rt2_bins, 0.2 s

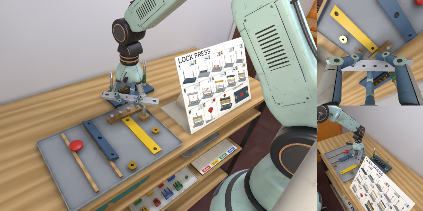R 492 101 124, -3 0 -100, 96 28 -2, 42, tips 0 -28 146, 22 11 146, -30 17 147. Base. Camera -29 428 612, 57 -52 -64, -61 -79 9

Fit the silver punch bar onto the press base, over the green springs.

0 157 110 141 129 127 167 207 128 128 128 128 128 128 128 128 128 128 128 128
